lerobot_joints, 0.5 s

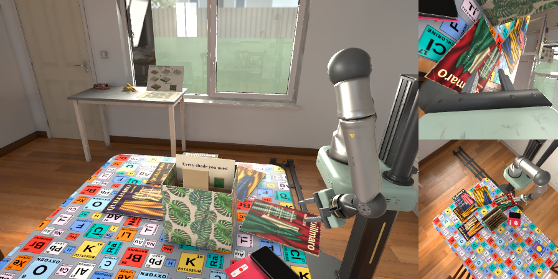R joints -55 51 25 129 -67 70 102, 236 238 120, 55 -54 -64, 37 -52 77, 46. Torso joints 583. Base. Camera 462 968 691, 13 -90 -40, -99 -15 0
{"j1.pos": -54.8, "j2.pos": 50.5, "j3.pos": 25.5, "j4.pos": 129.1, "j5.pos": -67.2, "j6.pos": 69.5, "j7.pos": 102.1, "grip.pos": 42, "t1.pos": 583.4, "forward.pos": 0.0, "left.pos": 0.0, "turn_left.pos": 0.0}

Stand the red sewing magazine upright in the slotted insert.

{"j1.pos": -74.0, "j2.pos": 68.0, "j3.pos": 25.8, "j4.pos": 122.1, "j5.pos": -67.1, "j6.pos": 79.2, "j7.pos": 109.0, "grip.pos": 42, "t1.pos": 584.3, "forward.pos": 0.0, "left.pos": 0.2, "turn_left.pos": 0.0}
